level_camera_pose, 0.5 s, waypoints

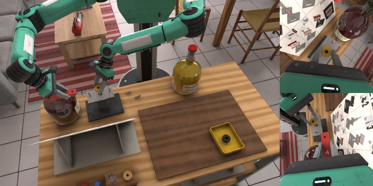R -350 703 521, 46 88 13, 29 0 -96, 26. L -234 786 619, -36 86 -36, -70 0 71, 37. Base. Camera 975, -3 81 59, 100 4 0
R412676380546588513529500404026 L442697405464586464430500571037 B500500500

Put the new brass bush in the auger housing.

R413676380546588513529500404000 L441705405464586464430500571027
